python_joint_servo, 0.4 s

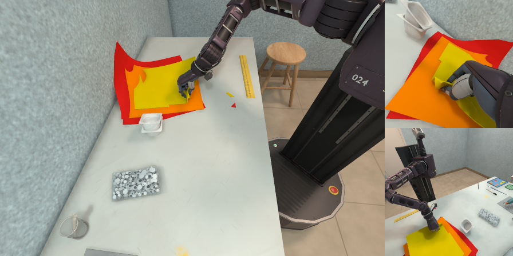R joints 99 101 -129 113 -147 43 -94, 362 -478 14, 11 8 -99, 75 -66 3, 0, tips 14 34 103, 14 43 103, 6 37 55, -8 34 49, -18 34 44. Torso joints 562. Camera 677 17 564, -33 -50 -80, -78 62 -6
arm.servo_j([1.728, 1.771, -2.246, 1.967, -2.569, 0.753, -1.646])
arm.gripper.move(0.000)
arm.move_thumb(0.014, 0.034, 0.103)
arm.move_index(0.014, 0.043, 0.103)
arm.move_middle(0.006, 0.037, 0.055)
arm.move_ring(-0.008, 0.034, 0.049)
arm.move_little(-0.018, 0.034, 0.044)
torso.move(0.562)

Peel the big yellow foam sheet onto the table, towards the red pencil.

arm.servo_j([1.726, 1.765, -2.255, 1.959, -2.569, 0.747, -1.641])
arm.move_thumb(0.019, 0.069, 0.078)
arm.move_index(0.022, 0.012, 0.078)
arm.move_middle(0.006, 0.037, 0.053)
arm.move_ring(-0.009, 0.036, 0.047)
arm.move_little(-0.018, 0.034, 0.043)
